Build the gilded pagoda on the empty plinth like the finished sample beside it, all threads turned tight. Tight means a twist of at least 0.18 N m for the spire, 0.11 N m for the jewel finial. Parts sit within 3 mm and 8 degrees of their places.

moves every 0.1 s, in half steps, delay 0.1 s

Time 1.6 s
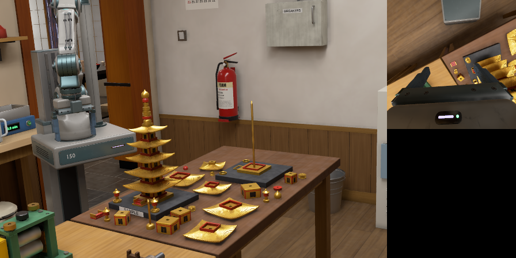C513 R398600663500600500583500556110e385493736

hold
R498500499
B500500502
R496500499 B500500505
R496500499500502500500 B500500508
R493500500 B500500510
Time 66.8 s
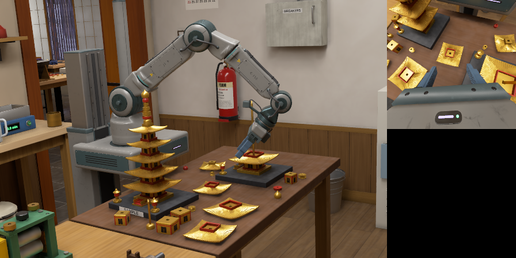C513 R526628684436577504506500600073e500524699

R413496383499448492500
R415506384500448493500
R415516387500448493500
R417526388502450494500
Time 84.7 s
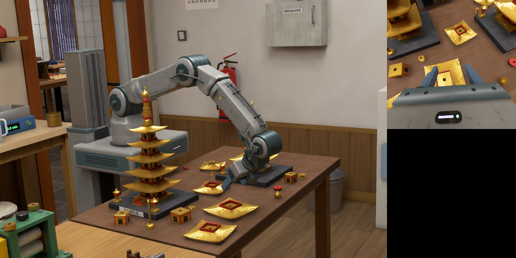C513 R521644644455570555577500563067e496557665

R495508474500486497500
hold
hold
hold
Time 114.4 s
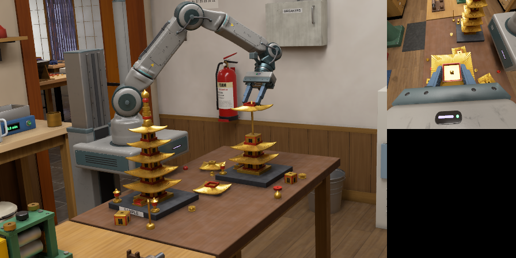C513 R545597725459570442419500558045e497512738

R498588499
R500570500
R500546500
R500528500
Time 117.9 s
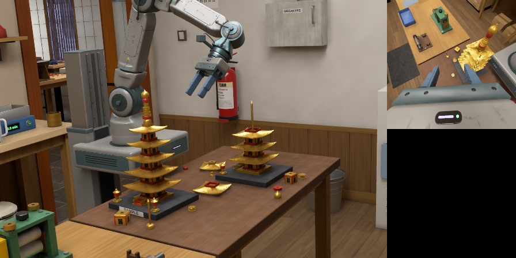C513 R492574649441574467451500587062e462493714

R440604436500520497500
R441608439500520497500
R441608439500520497500
R441608439501520498500
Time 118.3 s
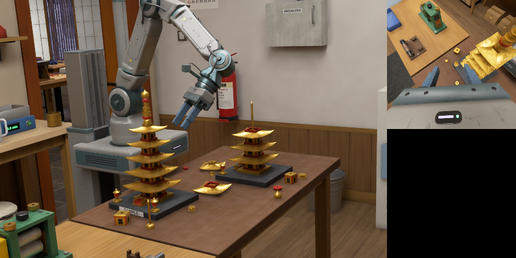C513 R480596636438574476464500593062e470499703

R440606441501522498500
R437604444500532497500
R435602453499544494500
R434590467499562494500
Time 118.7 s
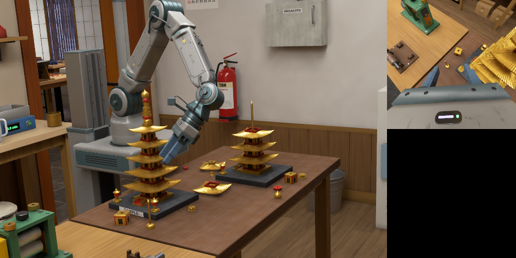C513 R467618624435576492487500599062e477511686

R437574484498576493500
R446556499498582493500
R451542508497582490497
R456536511496580492500
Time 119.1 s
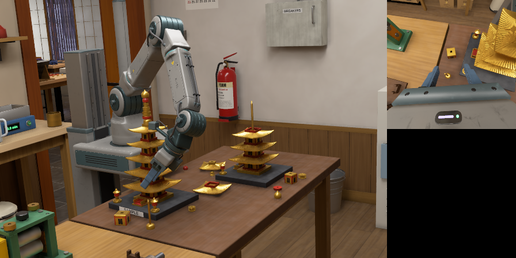C513 R455631623444579526542500591059e474522669

R456534511495580494500
R459534511496582495500
R459534511495582494500
R457534510494580495500
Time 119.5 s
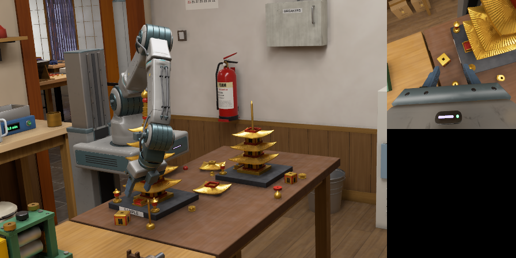C513 R446638625470582549585500553059e464528659

R459534511492580497500
R460532509493580500500
R460532509493578500500
R467526507493562500500
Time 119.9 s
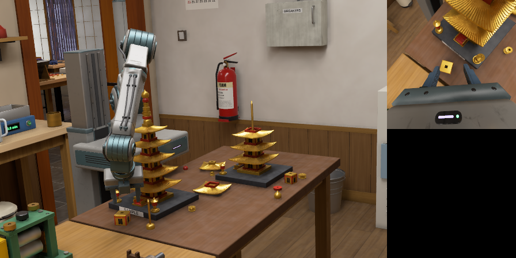C513 R438645627500585553600501498059e453530654

R476518505496544499500
R489510501497524500500
hold
R500500500500500500500
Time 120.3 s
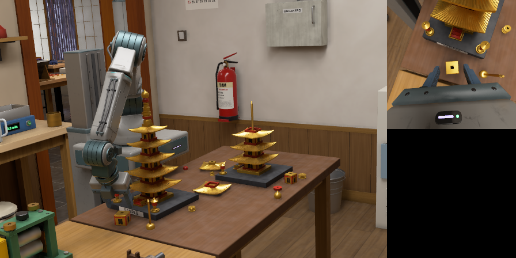C513 R435647627511586550597500477059e448530652

hold
R502502501
R502510507e508506499
R505520514
R504532511
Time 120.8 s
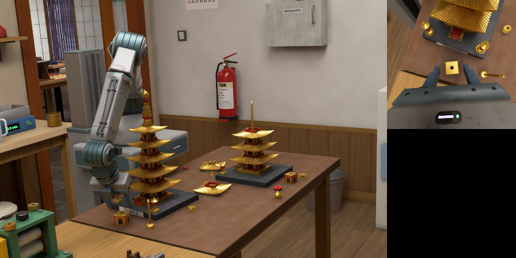C513 R435649628511586550597500478059e449531652

R504538508
R500536503
R500528503
R500516500
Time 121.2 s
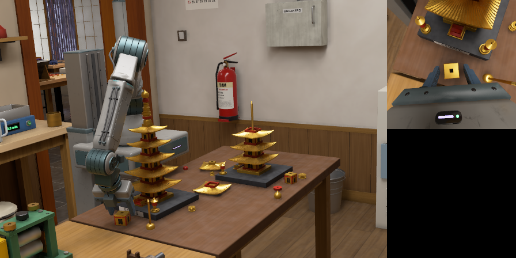C513 R435656630511586550598500478059e449536649

hold
hold
R500500500500500500486
hold
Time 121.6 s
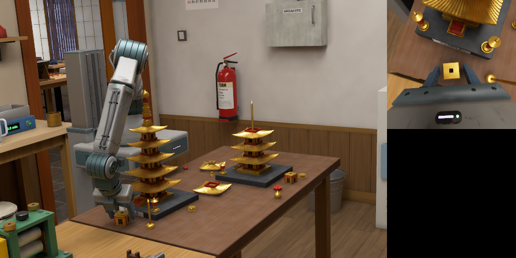C513 R435657630511586550598500478059e449536649

hold
hold
R500498500500500500460
R500500500500500500460
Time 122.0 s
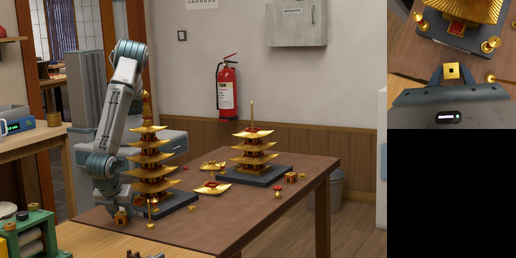C513 R435657630511586550598500478037e449536649

R500500500500500500490
R500500500500500500490
R500500500500500500490
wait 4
R502480501
R503454502
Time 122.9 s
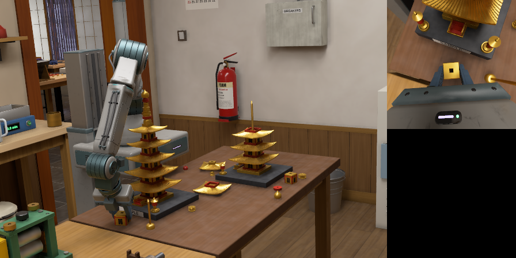C513 R435657630511586550598500478037e449535649

R511420509500502500500
R519396517
R529378525500504500500
R535370530
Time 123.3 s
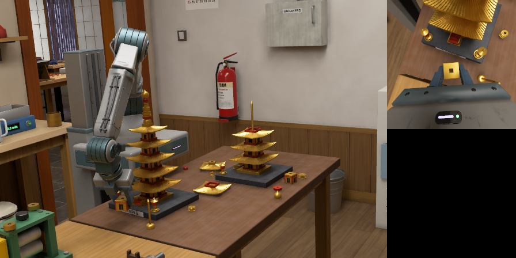C513 R438640632512586550597500477037e450521660

R536366532500504500500
R536366532501504498500
R537368531503504500500
R537368531503504500500
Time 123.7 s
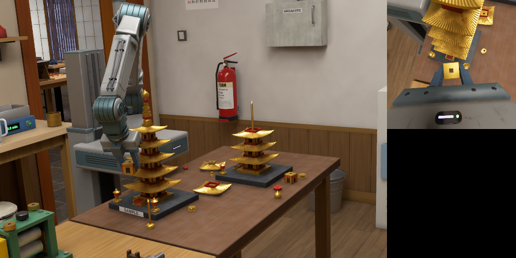C513 R446612638514586549597500474037e450504679

R538368532
R542370535501504498500
R554382544500506500500
R570398556500508500500
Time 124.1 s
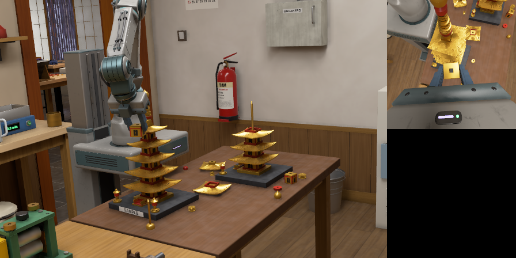C513 R454585645515586549596500471037e446494698

R588428573501510498500
R601456582501510498500
R606482589503512500500
R609494591501512498500
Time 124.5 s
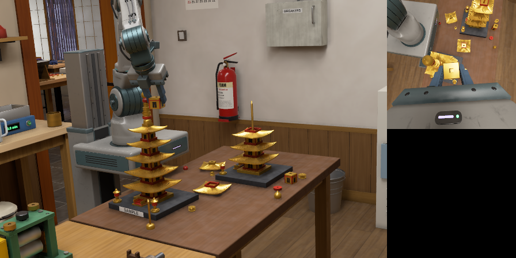C513 R472572661518586548594500465037e441489714

R609500591501512498500
R610500590500512500500
R610502590500512500500
R610502590500512497500
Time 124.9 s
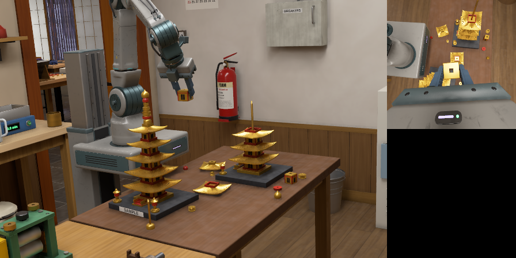C513 R494571680521586546590501457037e438487723

R610504590500512497500
R610508590501512498500
R610518590501512498500
R610526587501512498500
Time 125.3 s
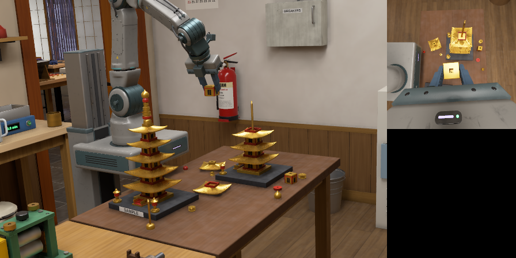C513 R517572699525586545587501450037e440487725

R607534585498512499500
R600538580498512499500
R578534563500510497500
R552524540501506498500
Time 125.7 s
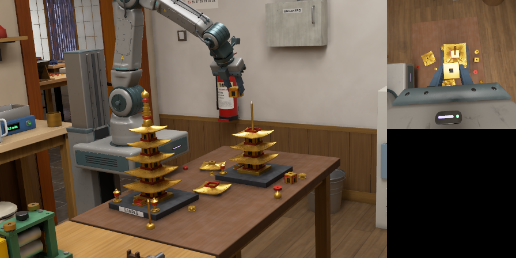C513 R537579716528586542583500444037e449489723

R527512518
hold
hold
hold
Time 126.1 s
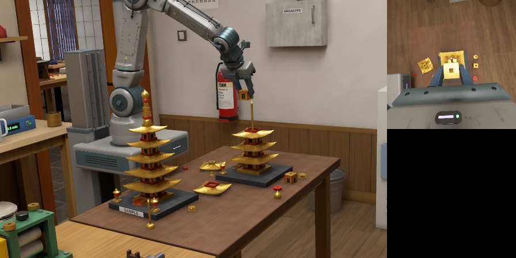C513 R542581720529586542582500442037e452489723

R510502513
R522504527500502500500
R529506538
R529508535
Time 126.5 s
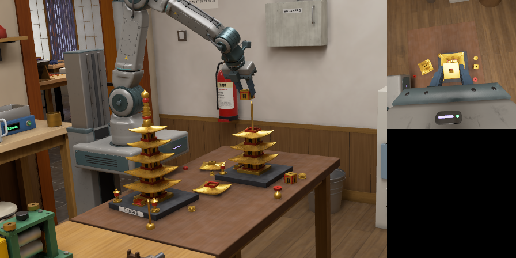C513 R545582724530586542581500442037e454490723

R520510523
R508514509
R500526500
R498546499
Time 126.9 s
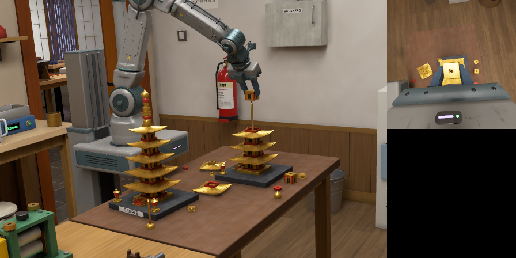C513 R548584728530586542581500442037e457491723

R498578499
R498602499
R498606499
R500592500
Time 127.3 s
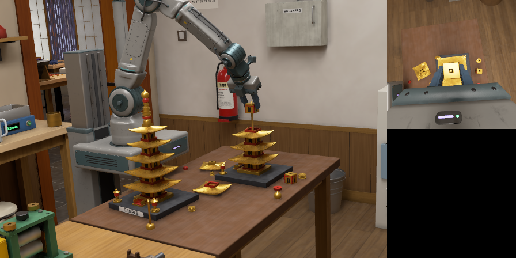C513 R548601728530586542581501442037e467494718

R500564500
R498538499
R498516499
hold
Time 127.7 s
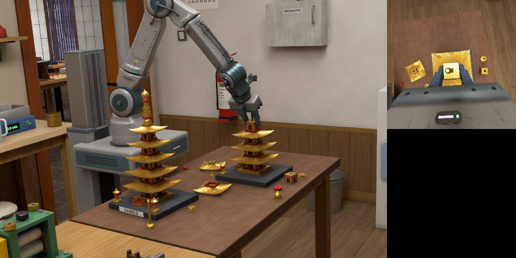C513 R548613728530586542581500441037e473497715

hold
R500502500499500502521
hold
hold
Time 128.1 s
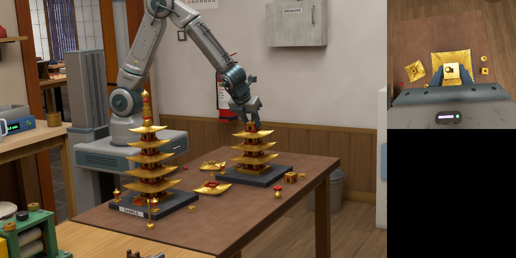C513 R548614728530586542581501441058e473497715

hold
hold
hold
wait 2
R500480500
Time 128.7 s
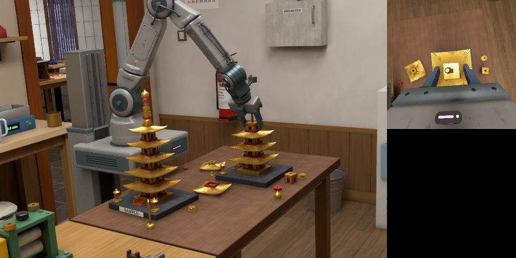C513 R548614728530586542581500441058e473497715

R500458500
R500434500
R500422500
R500416500
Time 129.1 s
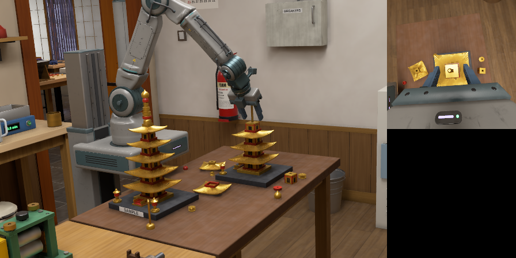C513 R548602728530586542581500441058e465494719

R498420499500496500500
R483454487500480500500
R465496470500458500500
R448548453500438500500
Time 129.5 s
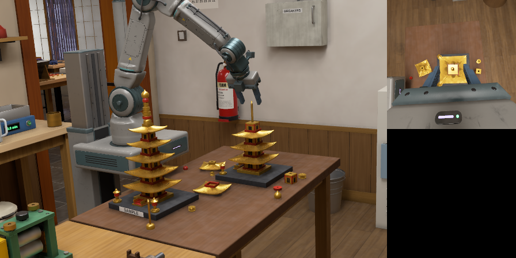C513 R544592725524586545589500454058e461492720

R436582446500426500500
R430602444499420502500
R430602441499418502500
R430602441499416502500
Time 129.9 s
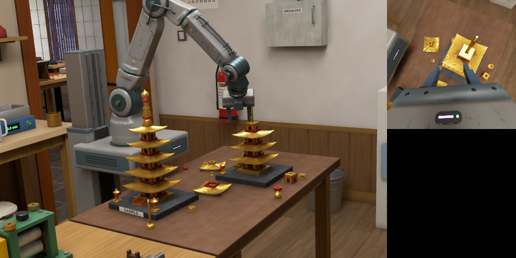C513 R531611713497586551600500507058e473499708

R431600439500418500500
R430600441500418500500
R431598439497418500497
R436594443497422500500
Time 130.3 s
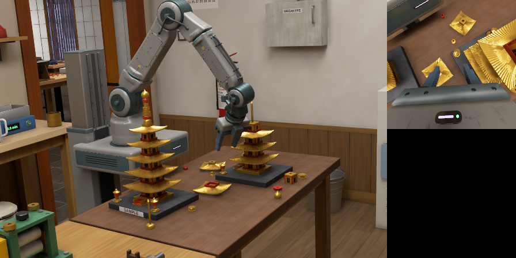C513 R516631701469586541579500561055e485510698

R442586448498430499500
R456564459498448499500
R471542472498464499500
R487520487
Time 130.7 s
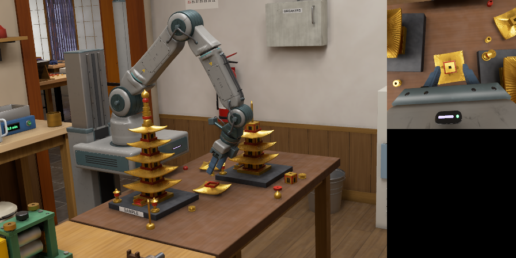C513 R507645692457587525550499587055e492518694

R495506496499494502500
hold
R500500500500500500500
hold
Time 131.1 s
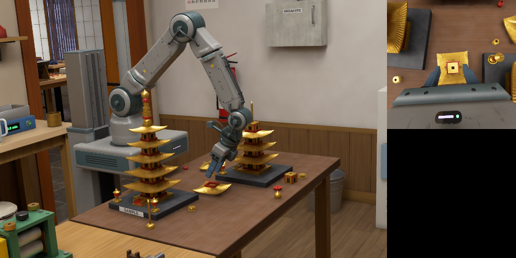C513 R506646691456586524547500588055e493518694

R500500500
hold
hold
R500500503
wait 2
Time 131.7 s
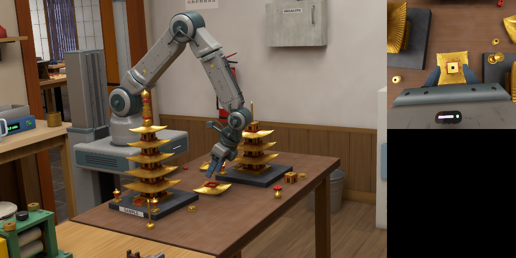C513 R506646692456587524548500588055e493518694

hold
R494520505
R490540510
R490550510
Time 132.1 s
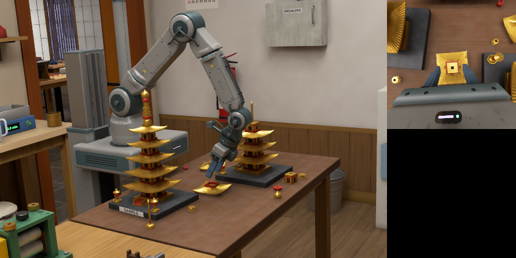C513 R505649692456586524548500588055e495521693

R495544504
R497526500
R500510500
hold
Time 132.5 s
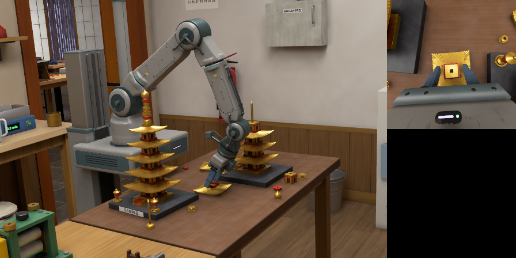C513 R505656693456586524548500588055e497525692

R500500500500500500492
hold
hold
hold
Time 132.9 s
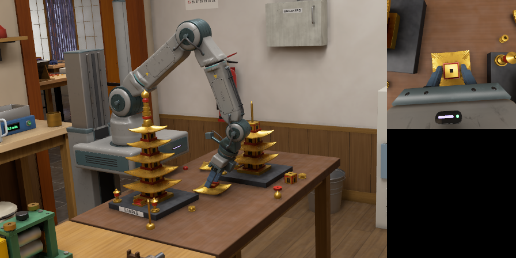C513 R505656693456586524548500588047e498525692

R500500500500500500460
R500500500500500500460
R500500500500500500490
R500500500500500500490
R500500500500500500490
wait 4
R500482500
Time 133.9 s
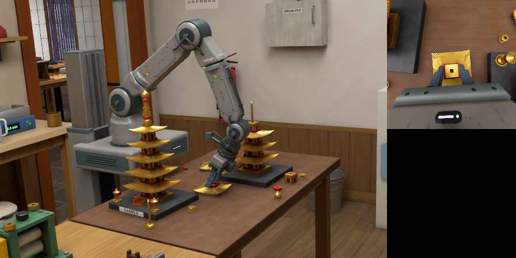C513 R505657693456586524548500588039e498525692

R503462502
R513434510498502499500
R525414517500504500500
R537398524500504500500
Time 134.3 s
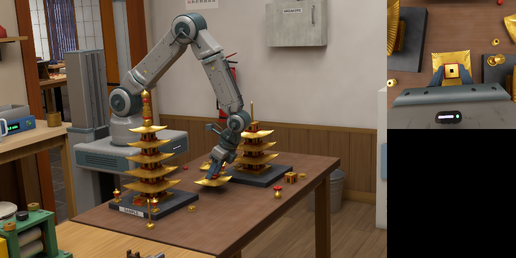C513 R507644695457587524549500587039e492516696

R545392530500504500500
R552388535500506500500
R553388533502506501500
R553388533502506501500
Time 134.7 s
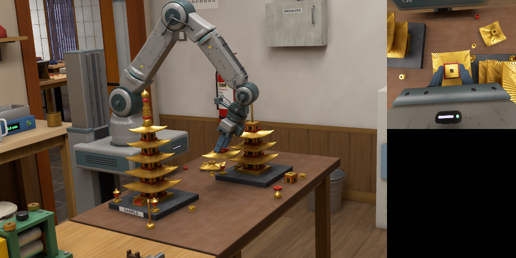C513 R517621702458587526552500585039e484506705

R553388533502506501500
R553388533500506500500
R553390533500506500500
R551392532500506500500
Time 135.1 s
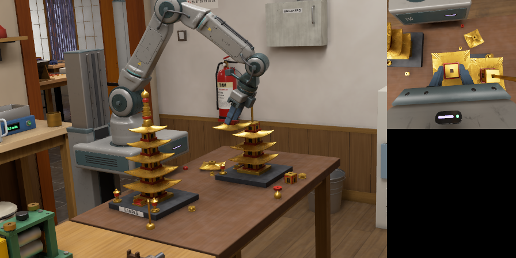C513 R528598708459587527555500583039e479501711

R548398529502506501500
R537422524
R525450514500504500500
R512478507500502500500
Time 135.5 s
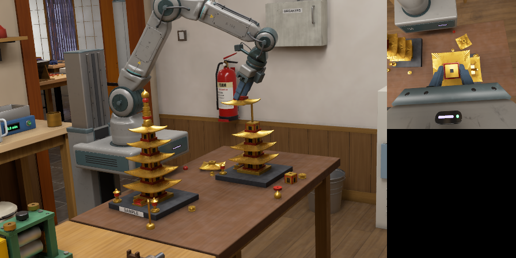C513 R536581713459587529558500582039e478500714

hold
hold
hold
hold
hold
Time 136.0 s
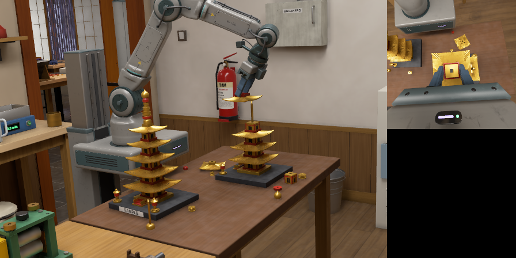C513 R536581714460587529558500581039e478501714

hold
R500500497
hold
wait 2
R507500513
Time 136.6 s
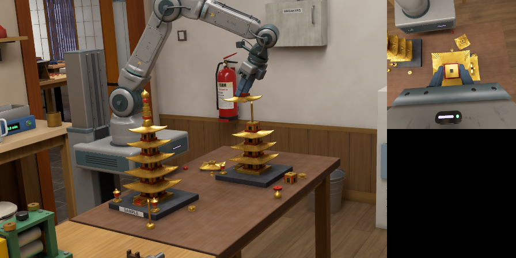C513 R536581713460587529558500581039e478501714

R519500527
R532500547
R539502558
R535504552
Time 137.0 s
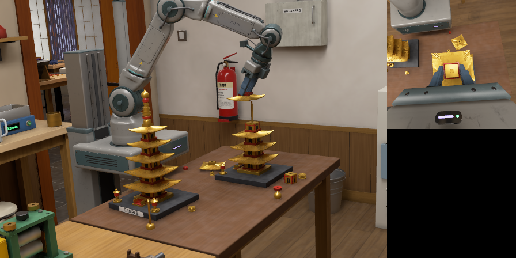C513 R542581722459587529558500582039e482503716

R528508539
R514510521
R505512506
R500522500
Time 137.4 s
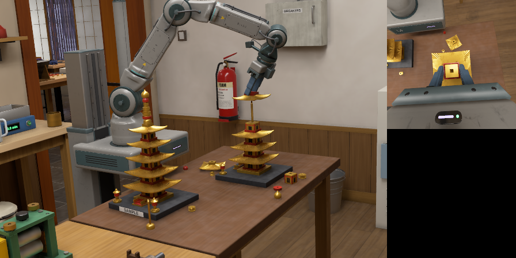C513 R546583727459587529558500581039e486504717

R498536499
R500560500
R500578500
R500578500
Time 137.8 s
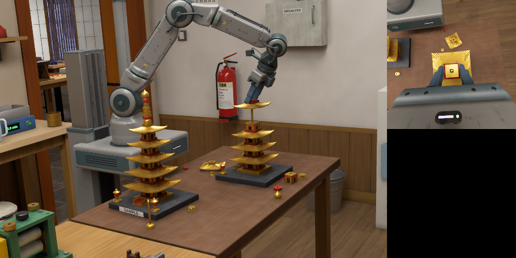C513 R546594727459587529558500581039e489507716

R498564499
R498544499
R498528499
R500512500
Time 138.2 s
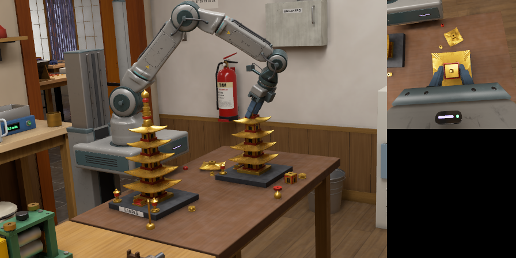C513 R545605727459587529558500581039e493510715

R500504500
hold
hold
R500502500500500500517
hold
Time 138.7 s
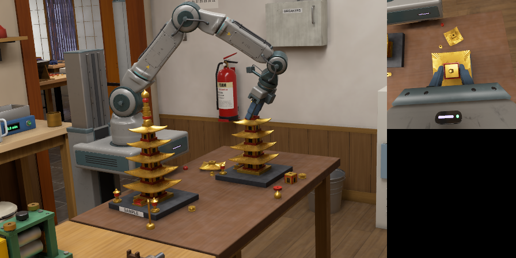C513 R545605727459587529558500581041e493510715

hold
hold
hold
hold
R500480500
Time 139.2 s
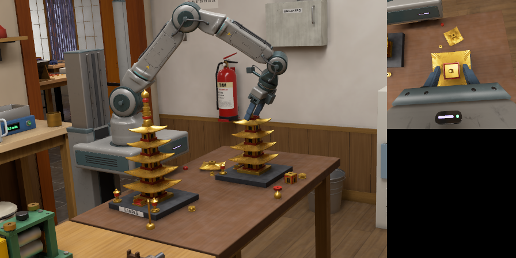C513 R545605727459587529558500581056e493510715

R500460500
R500436500
R502428497
R519434482500502500500
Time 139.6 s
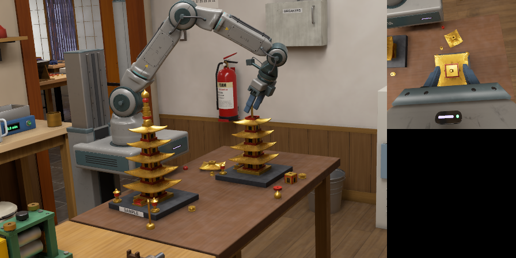C513 R546594727460587529558500581056e489507716

R540454465500506500497
R566496444500510500500
R580540433500510500500
R574580436500510503500
